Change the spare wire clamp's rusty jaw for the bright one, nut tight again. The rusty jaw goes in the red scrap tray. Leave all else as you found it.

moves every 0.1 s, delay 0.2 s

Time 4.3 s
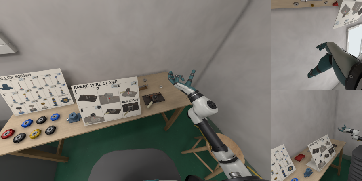C547 R564583360518454587411529534096t515488623i524605624m506606625r490540566l479539559e592616235

R538542506474517543500
R531539502476517540500
R526535500477517537500
R520532497478516535500
R514528495479515533500
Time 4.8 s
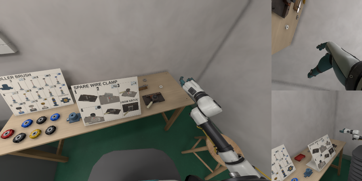C547 R588608364551526582419482556096t515488623i524605624m506606625r490540566l479539559e596612235

R509525492480515530500
R504521491481514527500
R501519489482513524500
R499516488482512522500
R497513487483511520500
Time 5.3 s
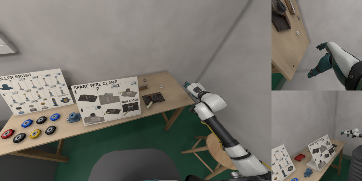C547 R594624360540576551452470582096t515488623i524605624m506606625r490540566l479539559e600607239

R495511487484510518500
R494509487485510516500
R494507488487509513500
R494505488488507511500
R494504489489506509500
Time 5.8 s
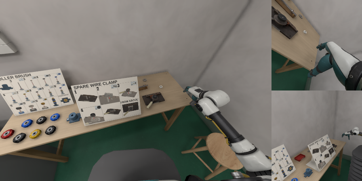C547 R592633353517596521477483596096t515488623i524605624m506606625r490540566l479539559e603603242

R495502490491505508500
R495501492493504506500
R496500494495503505500
R497499496496502503500
R498499498
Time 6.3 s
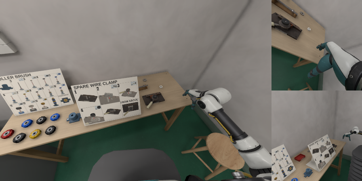C547 R590635347503600503489497599096t515488623i524605624m506606625r490540566l479539559e605601243

hold
hold
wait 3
R498497500
hold
hold
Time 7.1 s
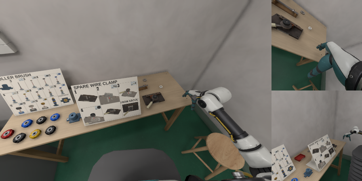C547 R589636346500600500490500600096t515488623i524605624m506606625r490540566l479539559e605600244

hold
B500499501
B499496506
B497491514
B496486522
B495481529
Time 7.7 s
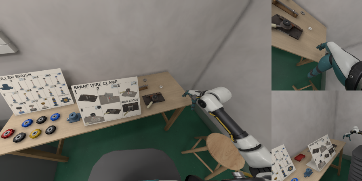C547 R589635346500600500490500600096t515488623i524605624m506606625r490540566l479539559e605600244

B493476537
B492472543
B491468549
B491464555
R498498500 B490461560
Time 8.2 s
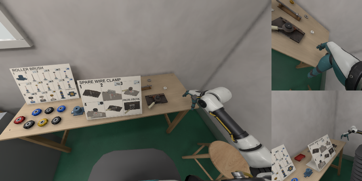C547 R589635346500600500490500600096t515488623i524605624m506606625r490540566l479539559e605600244

B490459564
B489456568
B489454570
B489453572
B489453571
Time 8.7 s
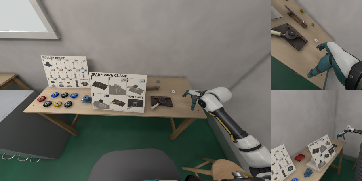C547 R589635346500600500490500600096t515488623i524605624m506606625r490540566l479539559e605600244

B489454571
B489454570
B489456567
B489458565
B490461561
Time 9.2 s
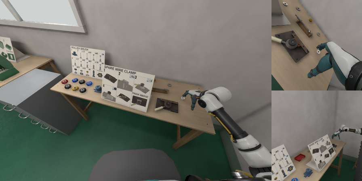C547 R589635346500600500490500600096t515488623i524605624m506606625r490540566l479539559e604600244

B491463557
B492467551
B492471545
B493475539
B494480531
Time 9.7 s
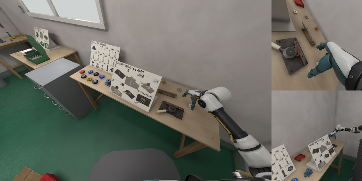C547 R588635346500600500490500600096t515488623i524605624m506606625r490540566l479539559e604601244

B496484523
B497490515
B499495508
hold
hold
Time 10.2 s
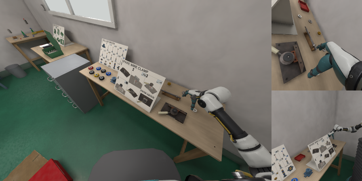C547 R588635346500600500490500600096t515488623i524605624m506606625r490540566l479539559e604601244

hold
hold
R492500496t500502501i500497501m500498500
R481501491500499500500t500512501i500485501m500488500
R467502485t500511501
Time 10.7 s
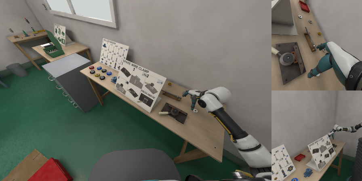C547 R589635346500600500490500600096t515488623i524605624m506606625r490540566l479539559e605600244

R460503482500498500500t500513501i500489500m500488500
R456505480t500512500i500490500m500488500
R459506481500498500500t500512500i500489500m500488500
R471509487t500511500i500489500m500488500
R485510494t500506500i500499500
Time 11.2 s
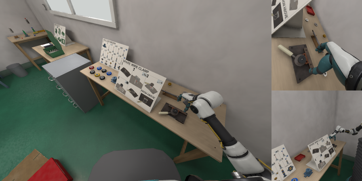C547 R574637339500600500488500599071t515503625i524588626m506591625r490540566l479539559e596611240

R494508498t501515498i499494499m500493498r500501499l500501499
R498503500t500502500i500496500m500496500r500501500l500501500
R499500500t500503500m500497500
Rt501517497i500491499m500490499r500500499l501500500
Rt500501500i500499500m500499500r500499500l501499500
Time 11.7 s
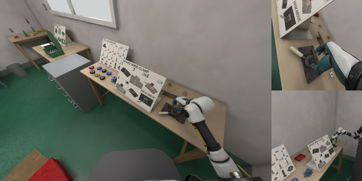C547 R567641336500600500487500599041t516520624i523576625m506577624r490540566l478539559e585621238

Rt499497500i500501500
Rl500500501
Ri500502500
hold
R499499500
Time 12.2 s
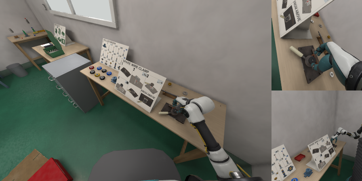C547 R567641336500600500487500599040t515520624i523574625m506575625r490540566l479539559e585621238

R500501500
R500502500
R500503500
R499503500
R499503501
R499503501
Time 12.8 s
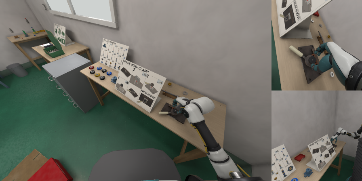C547 R567642336500600500487500599042t515518624i523575625m506575625r490540566l479539560e585621238

R499504500
R499505499
R499505500
R499505500
R499504500
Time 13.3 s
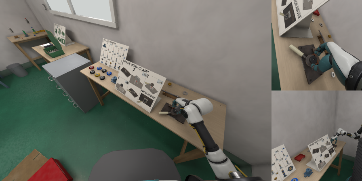C547 R567645336500600500487500599042t515518624i523575625m506575625r490540566l479539560e584622237

R499504500
R499504500
R499505500
R499505500
R499505500
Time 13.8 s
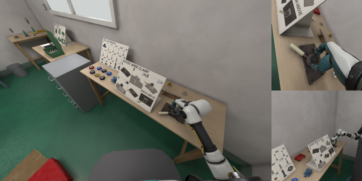C547 R567648336500600500487500599042t515518624i523575625m506575625r490540566l479539560e582623236

R499505500
R499505500
R499505500
hold
R499498500
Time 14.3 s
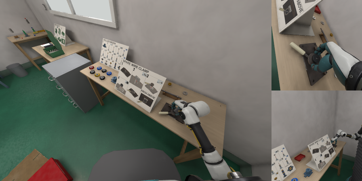C547 R567651336500600500487500599042t515518624i523575625m506575625r490540566l479539560e580624236

R499498500
Rt501500501
hold
Rt501501501
hold
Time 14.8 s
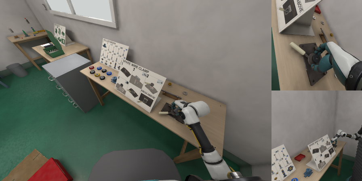C547 R567651336500600500487500599043t515518624i523575625m506575625r490540566l479539560e580624236

R499499500t501506500i500495500m500496500
R499496500t500507499
R500493500i500501500m500496500
R500494500t500506500i500503500m500501500
Rt500507498i500496499m500497499l500500499
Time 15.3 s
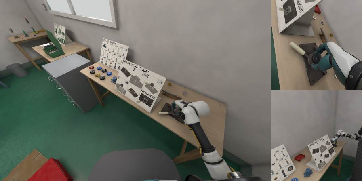C547 R567650336500600500487500599037t515521625i523572625m506574625r490540566l479539560e580624236

R499497500500499500500t502522494i499486498m500491497r500501498l500500497
Rt503534486i498480495m500483494r500500497l501500497
Rt504536485i498483495m500485494r500500497
Rt504536484i498481494m499486495r500500497l501501498
Ri498481494r500500497l501500498
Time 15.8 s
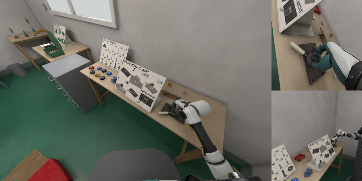C547 R568649336500600500487500599026t515527624i524569625m506567623r490540564l479539558e582623236

R498497502500498500500r500500497l500500498
R499497502500489500500r500500497l500500498
R499497502501478500500t504536484l500500498
R499497501501472500500r500501497l500501498
R498497501500470500500
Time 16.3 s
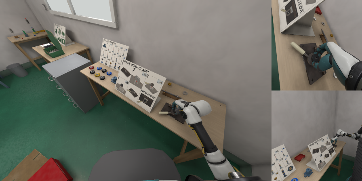C547 R568649336500600499482501598024t516528624i524568625m505566624r490540560l479540554e584622237

R497497501500470500500t498536484m501489495l500501498
R497497501500469500500
R497498500500464501500t493535484i498480493m502491496r500501499l500501499
R497498499500459501500
R497498499500455501500t492535484i498480494
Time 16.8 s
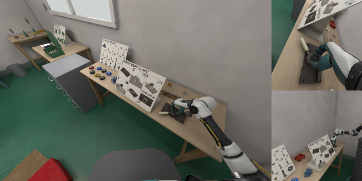C547 R567649336501600500438501579023t524528624i523569625m504563623r490541557l478541552e595612241

R498498500500457500500i497481494m500488495r499501499
R498497501500471500500
Rt504534485m499485494r500501499
hold
R499498501500500500500
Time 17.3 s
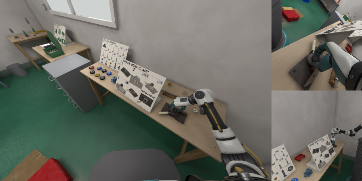C547 R567649336500600500403500525024t512528623i525567625m506567624r490542556l478542551e592612255

hold
hold
R499499500t506534485
hold
hold
hold
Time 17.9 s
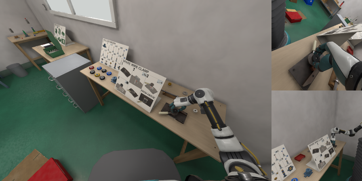C547 R567649336500600500403500523024t512528623i525567625m505567624r490542556l478542551e591612255

R499499500500500500500
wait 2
Rt507535485i496481494
R499498500t505525491i497487496m501489496
R498498500500501499500t501508498i499496499m500497499
R498497501t499499500i501501500m500501500
Rt499497500i501503500m499503500
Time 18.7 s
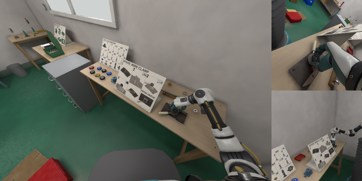C547 R567649336499600500403499522025t513528624i524568625m506567624r490542556l478542551e592612255

R498497500500501500500t499496499i500505500m500505500
hold
R500499498i500501500m501500500
R506499492i500499500m500498500
R512498485t501498501m500499501r500498502l500499501
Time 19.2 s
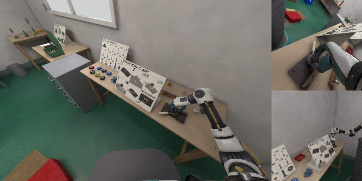C547 R567649336500600500403500523035t512522623i525573625m505572624r490542556l478542551e592612255

R511498479t502498501i499500500m500501501r500497503l500500503
R503499480m501495499l500500503
R482500493m501489498r500500502l500500503
R467500510m501487497r500500502
R474499521m500491498
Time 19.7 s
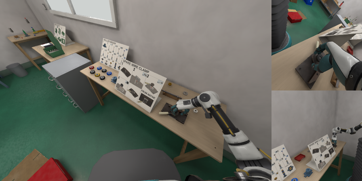C547 R570648329500600500403500523041t514520624i524572625m506580626r490540559l478541554e600606248

R495498523m501500500r500500502l500500501
R504498525t497504500m500503501r500500502l500500501
R505498526t491507499r500500502
R520499517t490512499r500500502
R535499504t493514498r500501502l501498502
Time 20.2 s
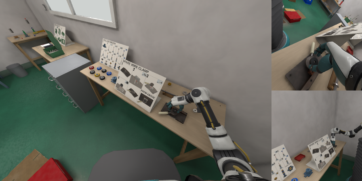C547 R563649339500600500403500524046t521511625i524572625m506571625r490540562l478541556e587615258

R528498490t499504500
R506497482t502499500i500501500m500501500r500500502l501499502
R493498475t503497501i500496500
R493499471i501492500l500500501
R498499471i501488499
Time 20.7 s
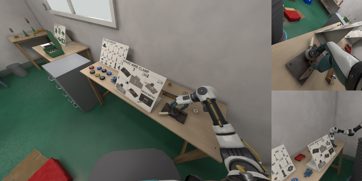C547 R571648338500600501403499524039t513523624i523581626m506572625r490540565l479539558e592610257

R497500476i500489499m501494499
R481500493m501489499
R466500511i500501500m500487498
R474498522i500503500
R495498523m500499500
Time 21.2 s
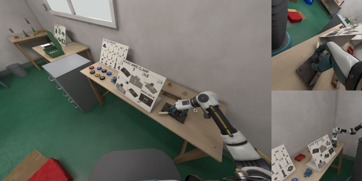C547 R566649331500600500403500524036t514521624i524569625m506574625r490540565l478539559e598607249

R504498524m500503500
R505498525t491507499
R520498516t490512498m500502500
R535499503t494514498
R527498490t499504500r500500501
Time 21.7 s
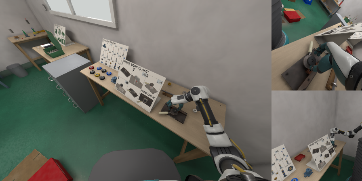C547 R564648342500600500403500524042t515515625i524572625m506572625r490540565l478539559e585615261

R506498482t502499501
R493499476t503497501i500496500
R494499471i501493499
R498499471i501489499
R497499475i500489499
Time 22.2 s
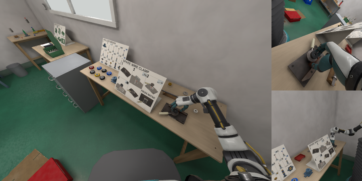C547 R571648336500600501403499524041t514522624i524581626m506574625r490540566l478539559e594610255

R481500493m501489499
R466499511i500501500m500487498
R474498522
R494498523m500499500l501500501
R504498524i500502500m500503500
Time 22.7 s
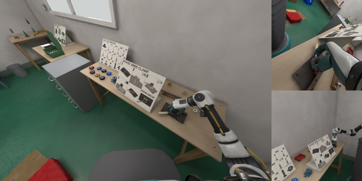C547 R562648333500600500403499523035t516520625i524570625m506571625r490540566l478539559e593611251

R505499525t490506499
R521499517t489511498m500502500
R535499504t492514498
R527498490t499505500
R505498482t502500501
